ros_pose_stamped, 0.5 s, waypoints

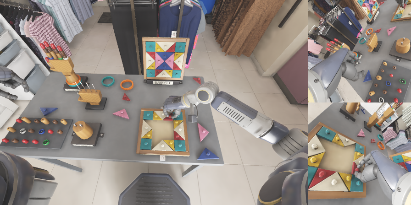R 436 -65 37, 0 0 -100, 29 96 0, 3, tips 15 33 124, 16 58 125, 6 44 67, -10 41 60, -21 41 54. L 411 528 221, 0 0 -100, -82 58 0, 14, tips 15 -27 124, 15 -68 125, 7 -44 74, -10 -40 66, -21 -39 59. Base. Head 2 55. Camera 105 4 618, 57 2 -82, 3 -100 0
right_pose: {position: {x: 0.4358, y: -0.0648, z: 0.0368}, orientation: {x: -0.145, y: -0.989, z: 0.000, w: 0.002}}
right_gripper: {position: 0.0032}
right_thumb: {thumb_x: 0.0154, thumb_y: 0.0327, thumb_z: 0.1240}
right_index: {index_x: 0.0158, index_y: 0.0582, index_z: 0.1252}
right_middle: {middle_x: 0.0064, middle_y: 0.0436, middle_z: 0.0668}
right_ring: {ring_x: -0.0095, ring_y: 0.0412, ring_z: 0.0598}
right_little: {little_x: -0.0213, little_y: 0.0406, little_z: 0.0540}
left_pose: {position: {x: 0.4111, y: 0.5278, z: 0.2206}, orientation: {x: 0.460, y: -0.888, z: 0.001, w: 0.003}}
left_gripper: {position: 0.0144}
left_thumb: {thumb_x: 0.0149, thumb_y: -0.0265, thumb_z: 0.1243}
left_index: {index_x: 0.0151, index_y: -0.0679, index_z: 0.1251}
left_middle: {middle_x: 0.0067, middle_y: -0.0439, middle_z: 0.0741}
left_ring: {ring_x: -0.0098, ring_y: -0.0401, ring_z: 0.0657}
left_little: {little_x: -0.0209, little_y: -0.0392, little_z: 0.0593}
base: {forward: 0.0000, left: 0.0000, turn_left: 0.000}
head: {pan: 0.033, tilt: 0.957}

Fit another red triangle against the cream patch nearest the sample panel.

right_pose: {position: {x: 0.4375, y: -0.0651, z: 0.0355}, orientation: {x: -0.145, y: -0.989, z: 0.000, w: 0.002}}
right_gripper: {position: 0.0078}
right_thumb: {thumb_x: 0.0153, thumb_y: 0.0290, thumb_z: 0.1242}
right_index: {index_x: 0.0148, index_y: 0.0619, index_z: 0.1255}
right_middle: {middle_x: 0.0063, middle_y: 0.0436, middle_z: 0.0667}
right_ring: {ring_x: -0.0096, ring_y: 0.0414, ring_z: 0.0597}
right_little: {little_x: -0.0210, little_y: 0.0406, little_z: 0.0539}
left_thumb: {thumb_x: 0.0147, thumb_y: -0.0263, thumb_z: 0.1243}
left_index: {index_x: 0.0149, index_y: -0.0676, index_z: 0.1251}
left_middle: {middle_x: 0.0066, middle_y: -0.0441, middle_z: 0.0737}
left_ring: {ring_x: -0.0098, ring_y: -0.0400, ring_z: 0.0657}
left_little: {little_x: -0.0206, little_y: -0.0392, little_z: 0.0594}
base: {forward: 0.0000, left: 0.0001, turn_left: 0.000}
